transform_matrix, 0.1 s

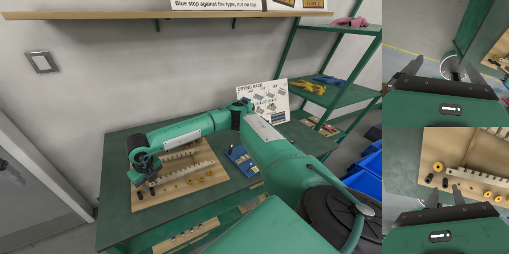R 478 -75 85, 0 0 -100, 27 -96 0, 36. L 553 289 263, 0 0 -100, 0 -100 0, 110. Base. Head -32 38. Camera 129 -44 623, 67 -41 -62, -53 -85 0
right matrix: 0.962 0.273 -0.001 0.478 0.273 -0.962 -0.004 -0.075 -0.002 0.003 -1.000 0.085; gripper: 0.036
left matrix: 1.000 0.001 -0.002 0.553 0.001 -1.000 -0.001 0.289 -0.002 0.001 -1.000 0.263; gripper: 0.110
base: 0.000 0.000 0.000
head: -0.555 0.667

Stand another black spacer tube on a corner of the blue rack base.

right matrix: 0.962 0.274 -0.001 0.478 0.274 -0.962 -0.006 -0.074 -0.003 0.005 -1.000 0.071
left matrix: 1.000 0.001 -0.001 0.553 0.001 -1.000 -0.001 0.289 -0.001 0.001 -1.000 0.263
